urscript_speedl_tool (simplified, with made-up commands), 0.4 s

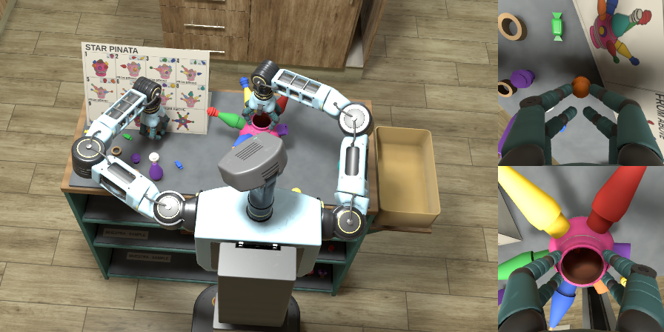R 101 1531 1121, 0 100 0, 97 0 -24, 54, tips 18 -33 131, 19 37 131, -19 37 131, -19 -33 131. L -249 1634 1133, 3 100 -2, 47 0 88, 20, tips 18 18 130, 19 -18 131, -19 -14 129, -19 11 128. Base. Camera 2566, 3 85 52, 100 -4 0

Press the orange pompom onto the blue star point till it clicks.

right: speedl(in_tool([-0.002, 0.002, -0.002, 0.00, 0.00, 0.90]), a=5)
right: rq_move(167)
right: set_thumb([-0.001, 0.008, -0.001])
right: set_index([0.000, -0.004, -0.001])
right: set_middle([0.000, 0.000, 0.000])
right: set_ring([0.001, 0.010, -0.004])
left: speedl(in_tool([-0.056, 0.040, -0.112, -0.04, -0.67, -0.20]), a=5)
left: rq_move(244)
left: set_thumb([0.000, 0.009, 0.003])
left: set_index([0.000, -0.012, 0.002])
left: set_middle([0.000, -0.011, 0.001])
left: set_ring([0.000, 0.009, 0.005])
set_base([0.000, 0.000, 0.000])
